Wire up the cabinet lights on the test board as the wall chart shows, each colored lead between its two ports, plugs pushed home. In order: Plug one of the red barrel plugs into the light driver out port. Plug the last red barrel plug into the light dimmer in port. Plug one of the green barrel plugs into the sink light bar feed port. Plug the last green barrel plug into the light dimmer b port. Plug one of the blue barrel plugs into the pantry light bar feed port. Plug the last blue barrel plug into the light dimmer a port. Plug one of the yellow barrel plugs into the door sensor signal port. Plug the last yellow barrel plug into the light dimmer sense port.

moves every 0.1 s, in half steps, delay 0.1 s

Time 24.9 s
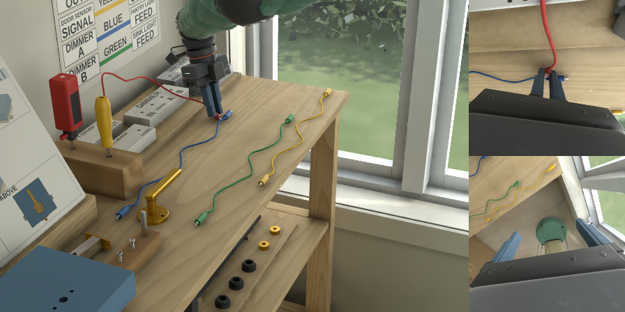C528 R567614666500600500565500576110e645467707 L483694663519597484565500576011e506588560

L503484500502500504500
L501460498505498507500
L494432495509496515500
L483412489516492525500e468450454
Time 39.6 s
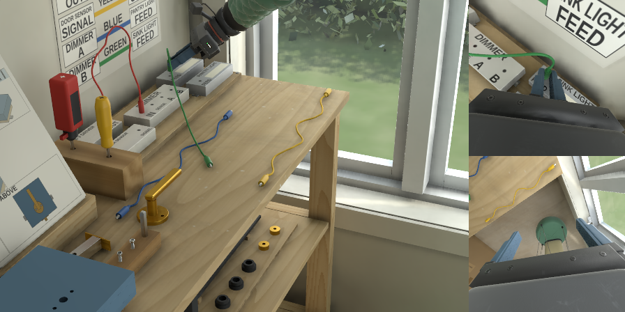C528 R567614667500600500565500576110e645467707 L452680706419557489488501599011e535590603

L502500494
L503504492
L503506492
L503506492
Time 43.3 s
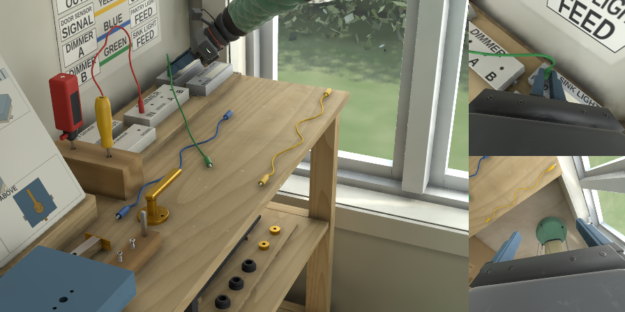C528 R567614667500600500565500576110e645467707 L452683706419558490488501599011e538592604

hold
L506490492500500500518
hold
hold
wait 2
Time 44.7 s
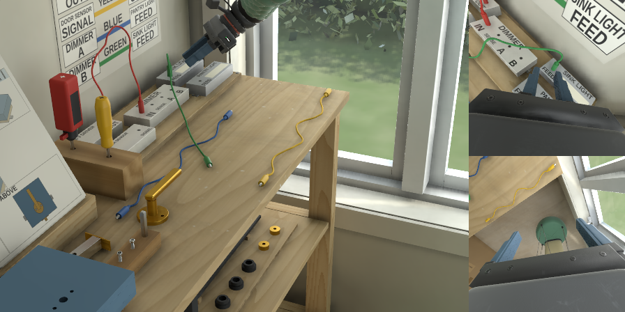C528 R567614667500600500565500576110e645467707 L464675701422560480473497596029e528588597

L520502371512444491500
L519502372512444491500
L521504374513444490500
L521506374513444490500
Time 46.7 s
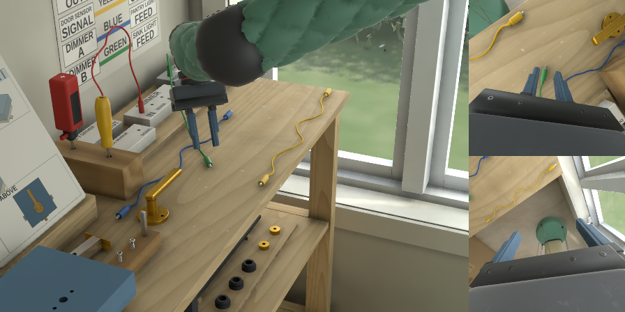C528 R567614666500600500565500576110e645467707 L480686608515587453405500469029e502596517

L506510499
L508524503498502499500
L508530503
L503524502
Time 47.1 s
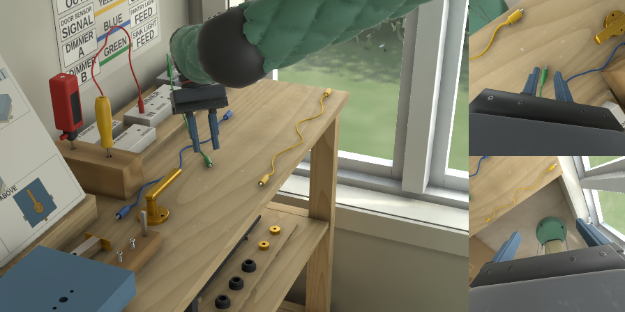C528 R567614666500600500565500576110e645467707 L481689608515587453405500469029e502597518

L503518500
L504512501
L503506500
L503504500
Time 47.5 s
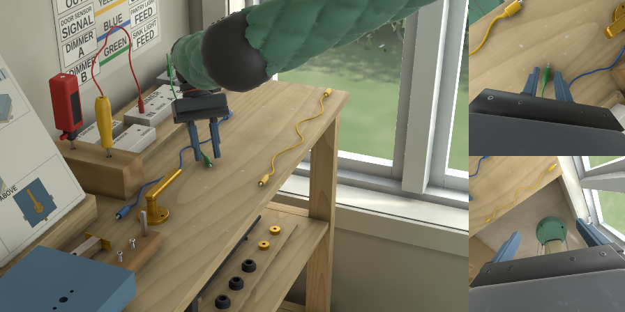C528 R567614666500600500565500576110e645467707 L481694608516587452405500469029e503599519

L501502498
L503502500
hold
hold
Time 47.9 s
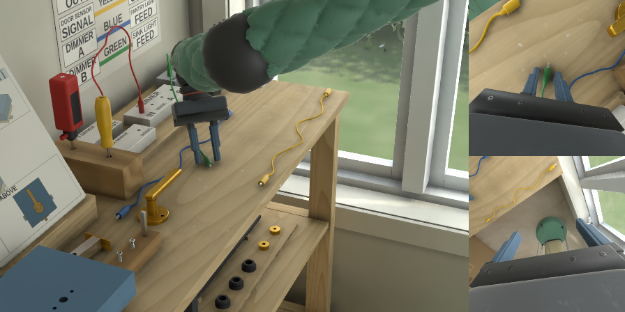C528 R567614666500600500565500576110e645467707 L481695608516587452405500469029e504600520

hold
L503496500500500500470
hold
hold
hold
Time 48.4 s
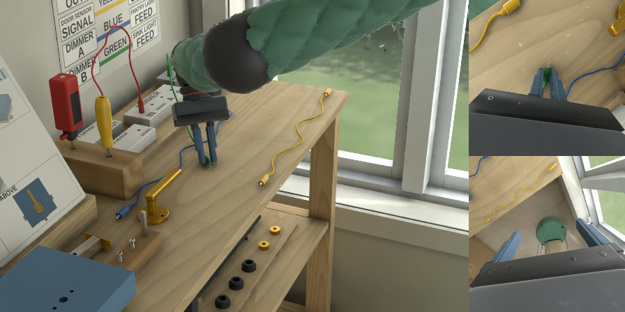C528 R567614666500600500565500576110e645467707 L481695608516587452405500470012e504600520

L503492500
L503472500506500502500
L500448503513500506500
L495424516527500508500
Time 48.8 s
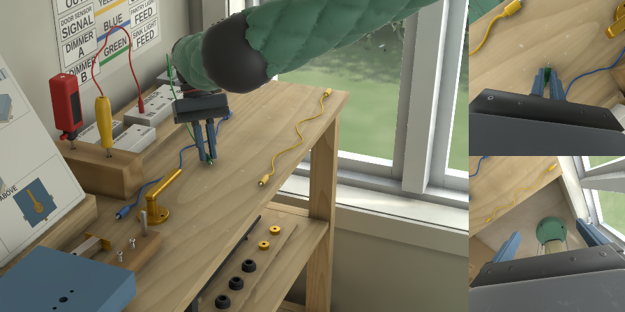C528 R567614666500600500565500576110e645467707 L481692608515588455405500470011e503599518

L491414534537500511500e484466459
L483428558546502513500
L476454578550502514500
L471476595553502514500
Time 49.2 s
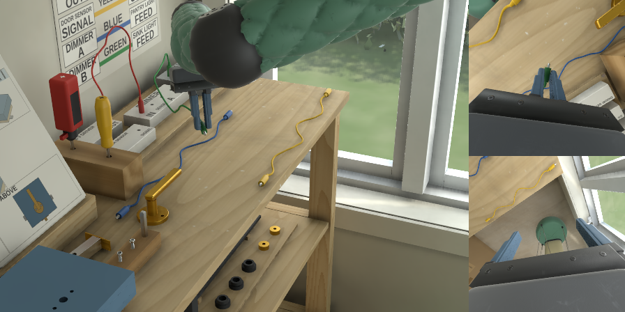C528 R567614666500600500565500576110e645467707 L478678617506598480404500471011e500592508

L468486599554502515500
L468490602554502515500
L468488599554502515500e512526514
L469488598553502517500
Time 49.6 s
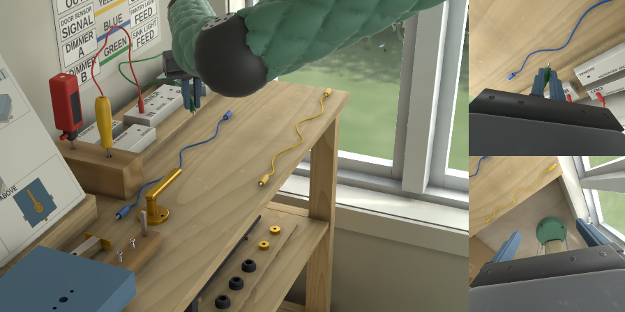C528 R567614666500600500565500576110e645468707 L471675637496599517404501472011e502595506

L469488598555500518500
L469490600556500516500
L468490602556502516500
L466492601555502518500
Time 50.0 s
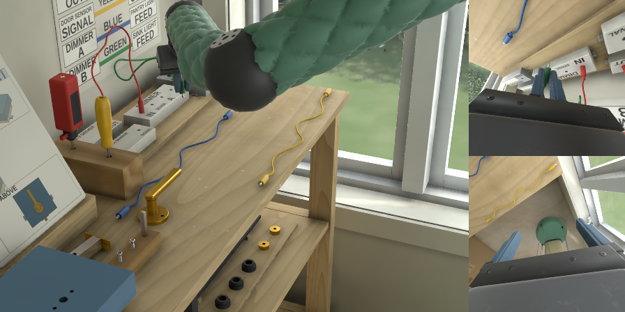C528 R567614666500600500565500576110e645467707 L463673657487584552404501473011e505601507

L469496600553500517500e530552559
L472512593547500514500
L477524581540500511500
L488532557528500510500
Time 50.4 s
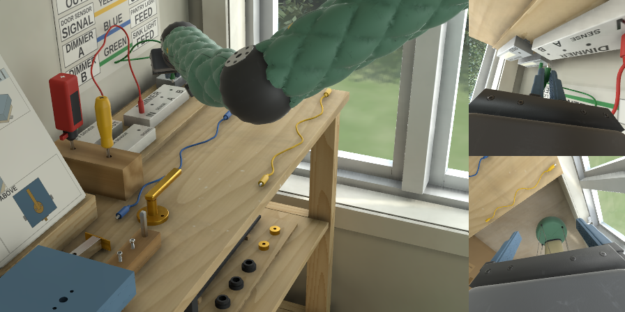C528 R567614666500600500565500576110e645467707 L457674677480560577403500475011e510611516

L495526539518500506500
L501514518509500505500
L503504505
hold
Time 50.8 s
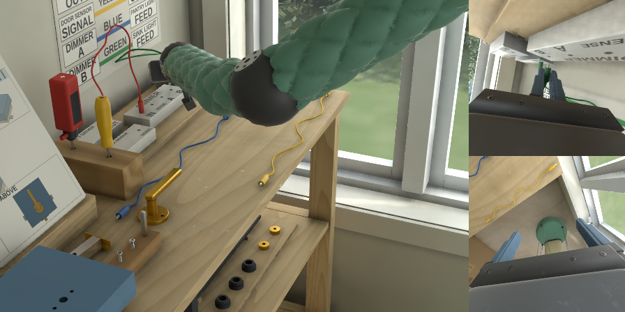C528 R567614666500600500565500576110e645467707 L454678684478550584403499475011e513616524

hold
hold
hold
L509496502
L509498502
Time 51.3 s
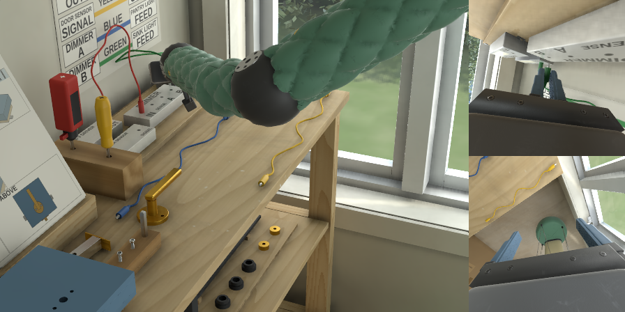C528 R567614666500600500565500576110e645467707 L454679684478550584403499475011e514616524

hold
hold
L507494498
hold
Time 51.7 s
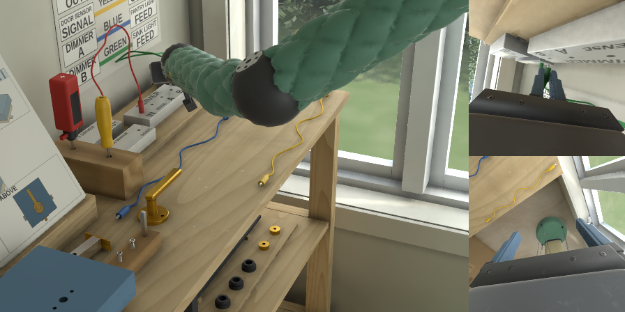C528 R567614666500600500565500576110e645467707 L455679684478550584403499475011e514616525

L508496499
L508502499
L508506499
L507506498
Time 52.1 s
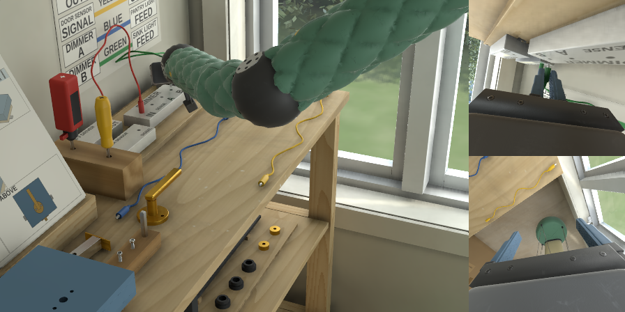C528 R567614666500600500565500576110e645467707 L455680684478550584403499475011e514616525

L506506499
L506508499
L508506499
hold
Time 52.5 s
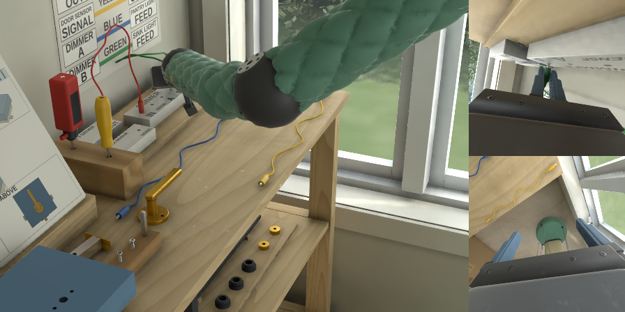C528 R567614666500600500565500576110e645467707 L455682684478550584403499475011e514617525

L507502501498500499500
hold
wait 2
L507504501
L507510501
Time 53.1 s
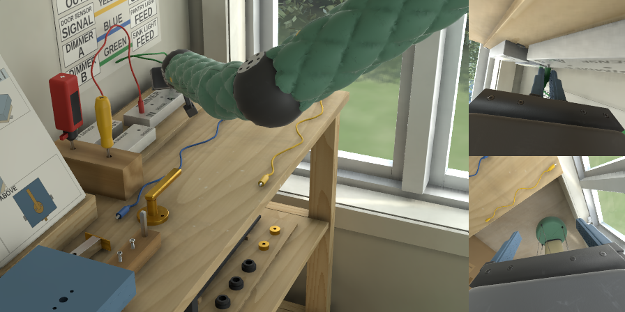C528 R567614666500600500565500576110e645467707 L455682684478550584403500475011e514617525

L507512501
L507512501
hold
hold
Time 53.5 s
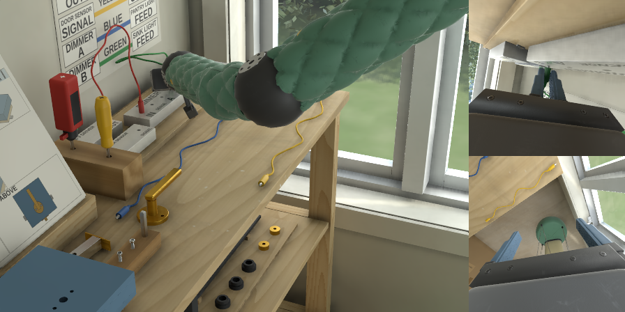C528 R567614666500600500565500576110e645467707 L455683684478549584403500475011e515617526

hold
hold
hold
L507496501
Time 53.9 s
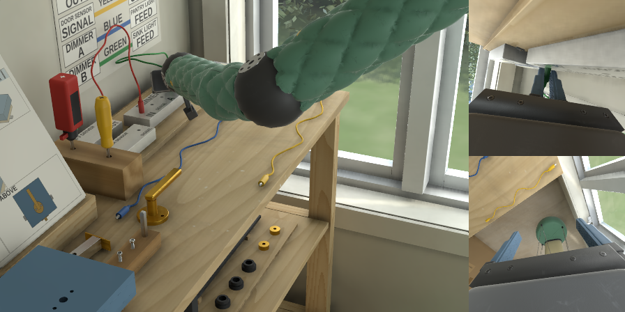C528 R567614666500600500565500576110e645468707 L455684684478550584403500475011e515617526

L507490501
hold
hold
hold
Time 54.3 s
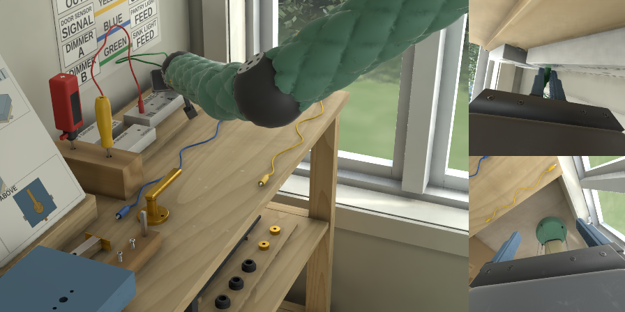C528 R567615666500600500565500576110e645467707 L455684684478551583403500475011e515617526

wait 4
L508494499500500500500
hold
hold
hold
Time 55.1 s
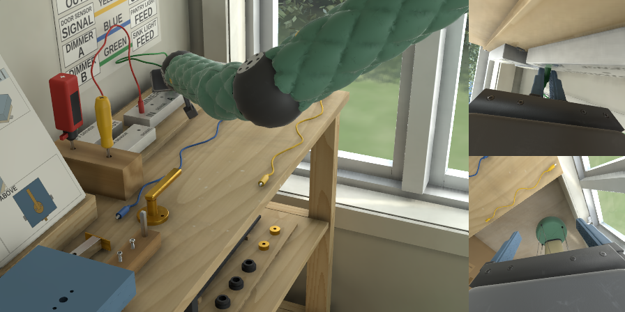C528 R567614666500600500565500576110e645467707 L455684684478551583403500475011e515617526

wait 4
L508494499500500500518
hold
hold
hold
L506492492
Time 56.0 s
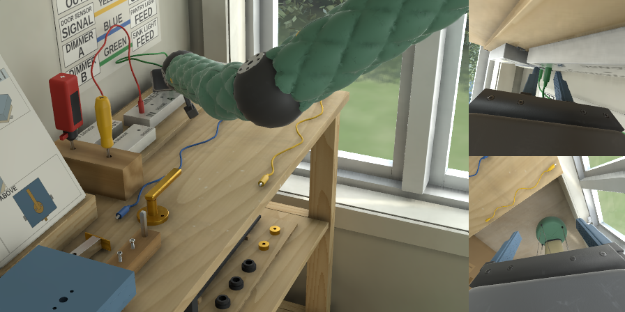C528 R567614666500600500565500576110e645467707 L455684684478551583403500475029e515617526

L511480476
L520466455499504502500
L541458435492514501500
L561458429483524502500
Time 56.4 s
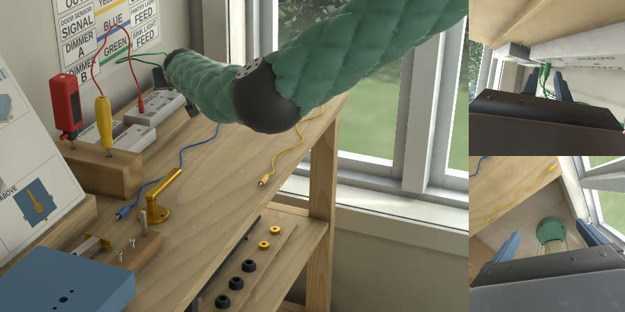C528 R567614666500600500565500576110e645467707 L457680678480551583403499477029e514617520

L583470446474534500500
L598488470469542501500
L602498487466546501500
L598506488466546501500e481470536
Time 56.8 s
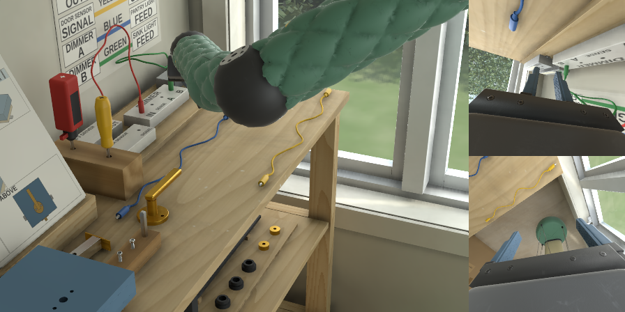C528 R567614666500600500565500576110e645467707 L474676668498566575400496501029e508608508

L581518490469542501500
L566530491473538502500
L543538493480528500500
L524536496487516500500
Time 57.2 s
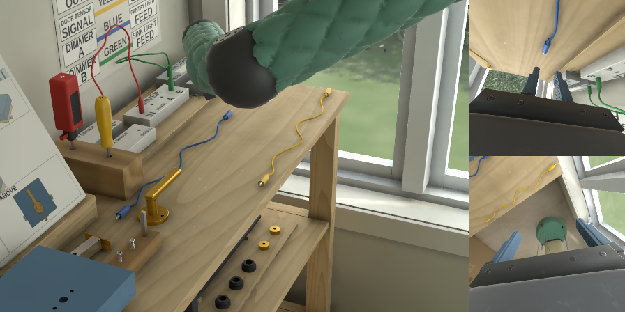C528 R567614666500600500565500576110e645467707 L489681666516579559404498529029e505603513

L510522497
hold
hold
hold
hold
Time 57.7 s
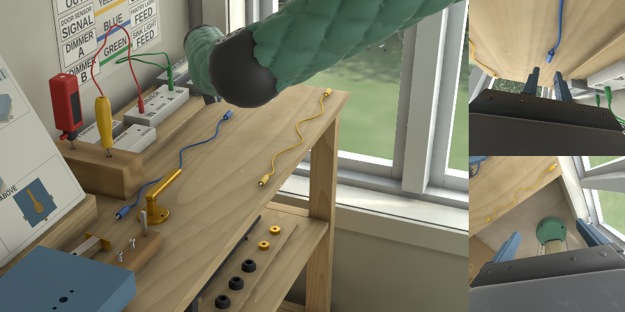C528 R567614666500600500565500576110e645467707 L490685666519582555406499534029e506604516

hold
L502496501
hold
hold
L501498498500502500500
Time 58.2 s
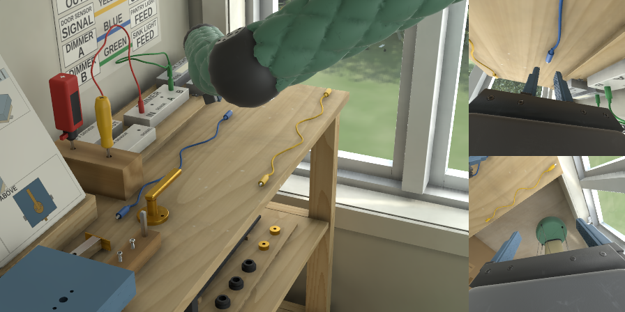C528 R567614666500600500565500576110e645467707 L490685666519582555406499534029e506604516

L502514497500504500500
L502530494498506499500
L504534495
L501526498
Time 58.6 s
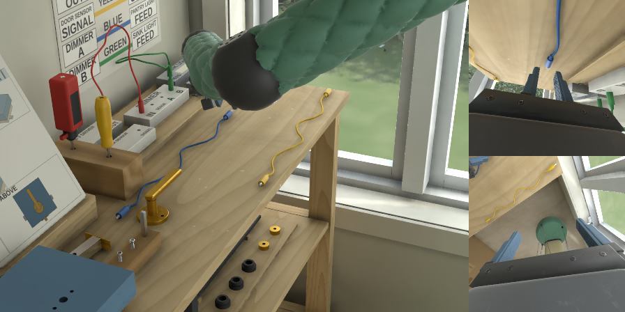C528 R567614666500600500565500576110e645467707 L490689665521582554407500536029e507606517

L503518500
L503512500
L503506500e503504522
L503502500e503502522
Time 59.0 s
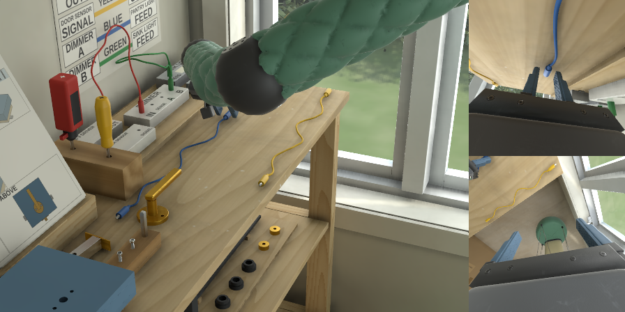C528 R567614666500600500565500576110e645467707 L490694665521582553407501536029e508608518

L502500501
L503502500
hold
hold
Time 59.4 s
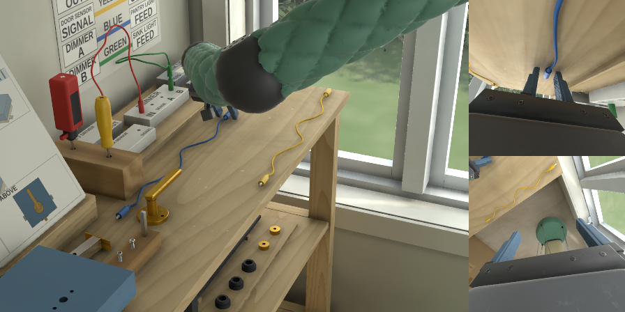C528 R567614666500600500565500576110e645467707 L490695665521582553407501536029e508608519

hold
L503496500500500500470
hold
hold
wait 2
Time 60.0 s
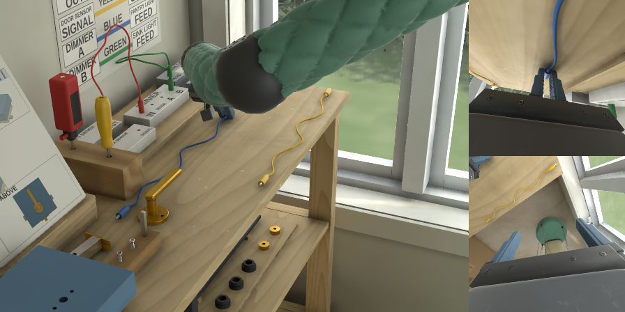C528 R567614666500600500565500576110e645467707 L490695665521582554407501536011e508608519

hold
L503482500498502503500
L503458500493506509500
L501434506488510519500
L500418510480516525500
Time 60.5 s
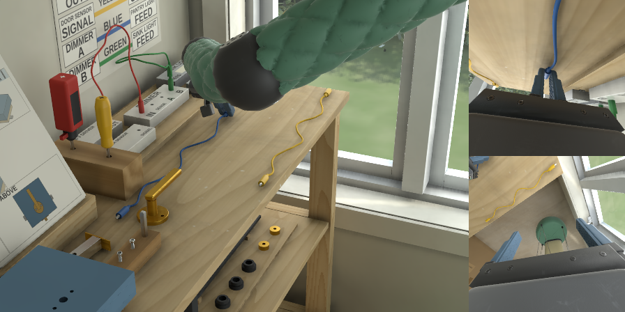C528 R567614666500600500565500576110e645467707 L490692665520583552408499538011e507605519

L498422519474522533500
L495444529470524538500
L494468536469524539500e491452602
L491478541468526541500e499456614
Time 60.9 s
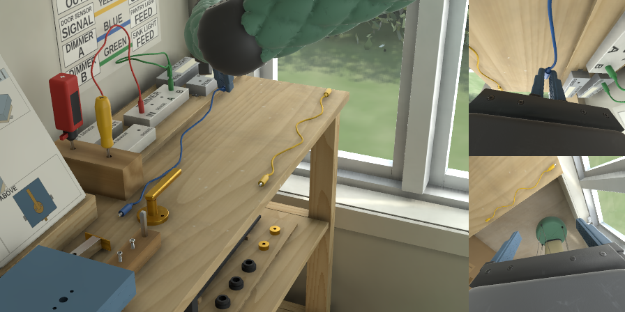C528 R567614666500600500565500576110e645467707 L488678668507593536415487551011e501594527

L489486540469526539500e508464613
L491486541469526539500e515468616
L491488541469526542500
L491486541469524542500
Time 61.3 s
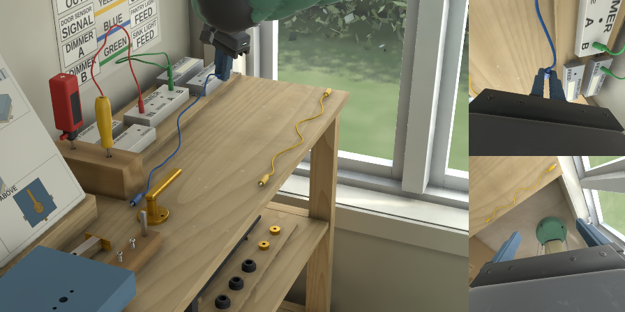C528 R567615666500600500565500576110e645467707 L486675677485598515432479570011e501584547

L491488541469526542500
L491488541471526540500
L489488540469526539500
L489488540468526541500e550486611
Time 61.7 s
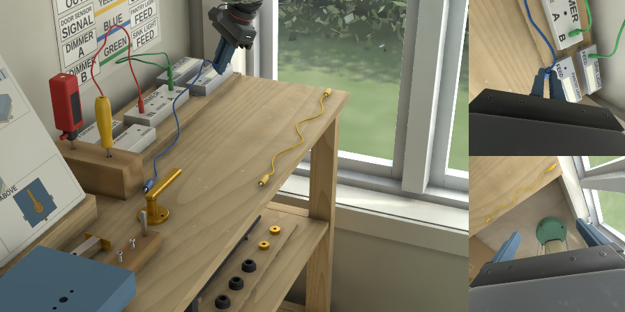C528 R567614666500600500565500576110e645467707 L483673685459591500452478585011e505578566

L488488541469526542500e555492607
L489490540469526542500e559498600
L482500532473524537500e559510590
L471514523476522534500
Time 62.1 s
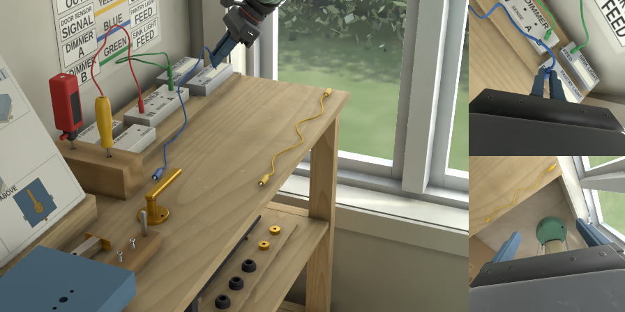C528 R567614667500600500565500576110e645467707 L480672694434575491474488596011e513574584

L463526511481518528500
L465532503485512519500
L474524495491508511500
L489510494
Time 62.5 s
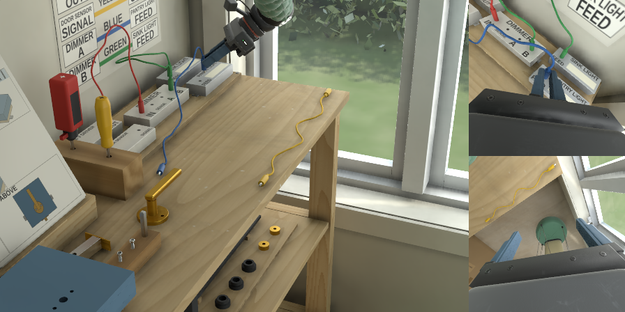C528 R567614667500600500565500576110e645467707 L473676698420559490487499599011e521577594

L498500496
hold
hold
hold
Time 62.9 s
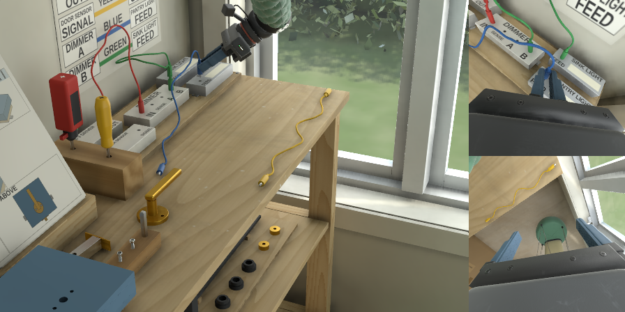C528 R567614667500600500565500576110e645467707 L472678698419557491489500599011e522578594

L501498496
L499498494
L498498493
hold
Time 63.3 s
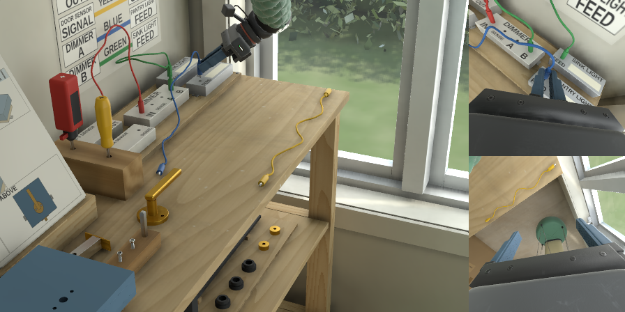C528 R567614667500600500565500576110e645467707 L472678697419557491489500599011e522578594

hold
hold
L502502497
L501506496
L501510496
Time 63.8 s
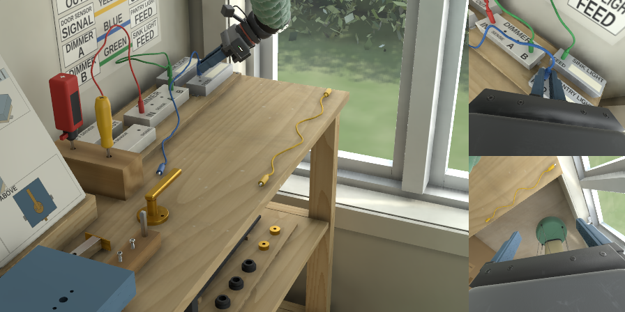C528 R567614667500600500565500576110e645467707 L471679697419557491489500599011e522579594

L501508496
L502510497
L501512496
L501510496
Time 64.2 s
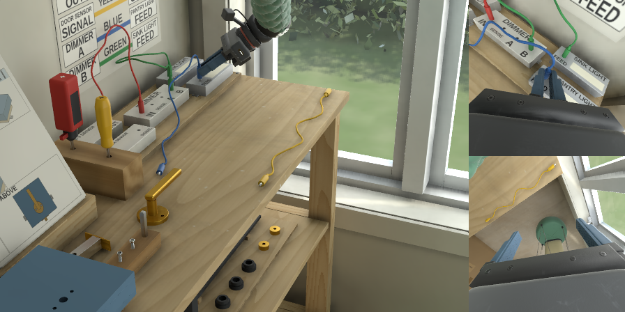C528 R567614667500600500565500576110e645467707 L472681697418557491489500599011e523580594

hold
hold
L501510496
L501514496
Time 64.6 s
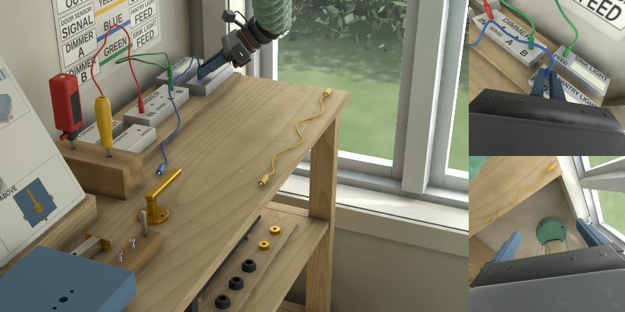C528 R567614667500600500565500576110e644467707 L472681697418557491489500599011e523581595

L501516496
L501514496
hold
hold
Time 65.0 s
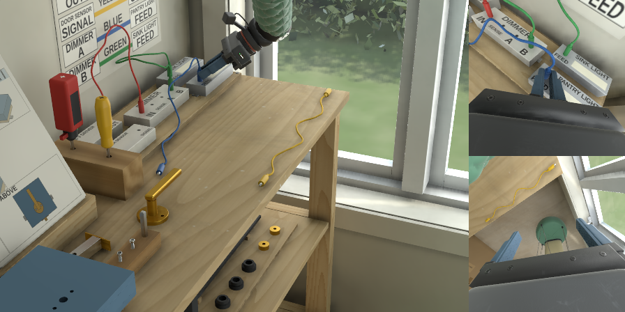C528 R567614667500600500565500576110e644467707 L472683697418556491489500599011e524582595

hold
L501502496
L501494496
L501492496
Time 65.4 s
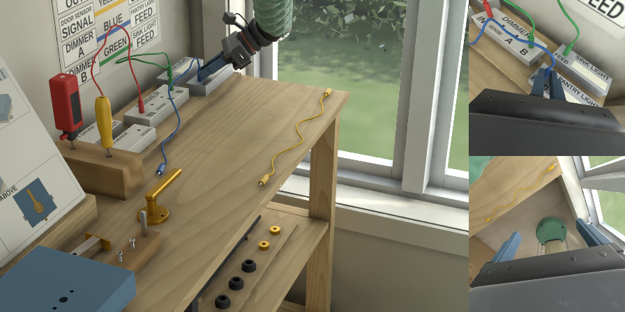C528 R567614667500600500565500576110e644467707 L472683697418556491489500599011e524582595

hold
hold
hold
hold
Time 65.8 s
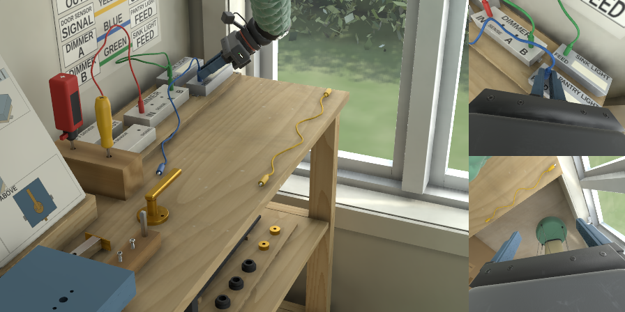C528 R567615667500600500565500576110e645467707 L472683697419558491489500599011e523582594

hold
hold
L501494496500500500500
hold
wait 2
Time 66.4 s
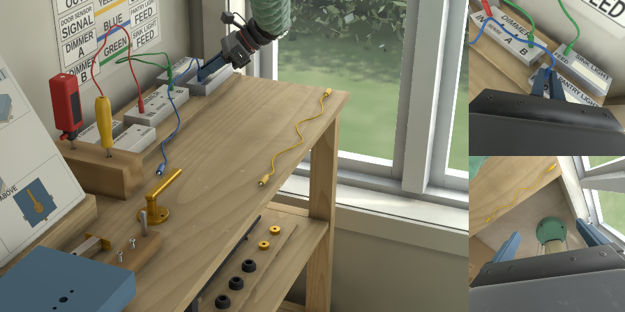C528 R567614667500600500565500576110e645467707 L471683697419558491489500599011e523581594

L501494496500500500519
hold
hold
hold
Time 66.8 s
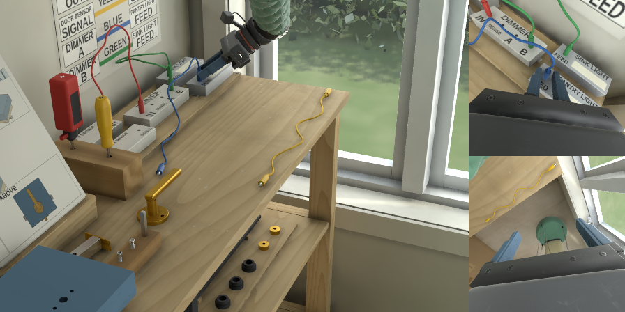C528 R567614667500600500565500576110e645467707 L471682697419558492489500599030e523581594

L510494497499498502500
L528478500499496502500
L546462490500488500500
L552450460504476498500
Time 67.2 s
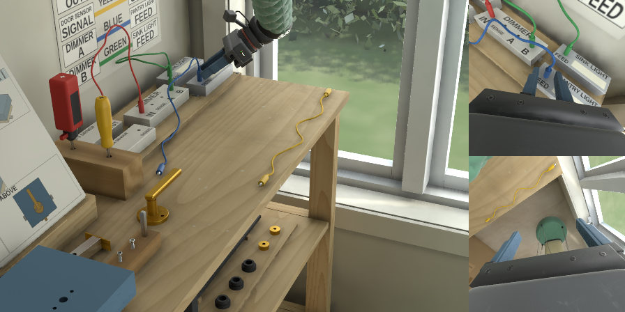C528 R567614667500600500565500576110e645467707 L474681697419557490488500599030e523581594

L538458423504464498500
L504476388504456495500e473506461
L476496369504452495500e470512448
L461502359504452495500e465516434
